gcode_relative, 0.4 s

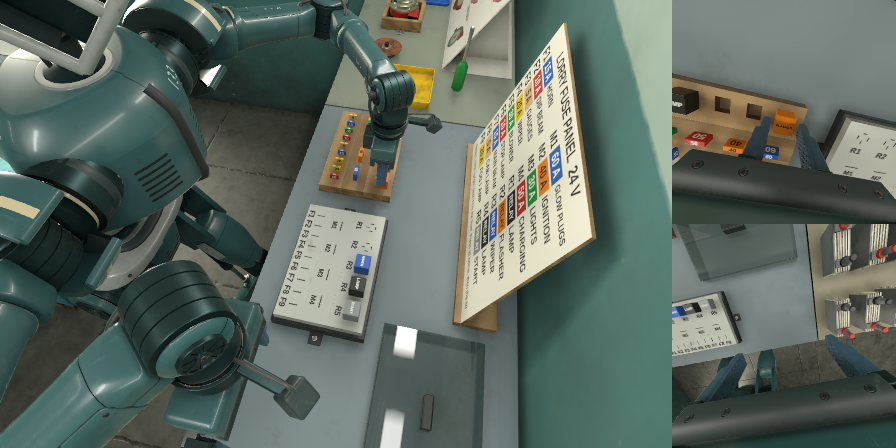R 342 -318 251, 0 0 -100, 0 -100 0, 110. L 437 198 60, 0 0 -100, -2 -100 0, 37. Base. Camera 473 -401 726, -13 55 -82, 98 21 -2

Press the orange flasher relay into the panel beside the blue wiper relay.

T2 G91 G1 X0.5 Y-0.9 Z-16.1
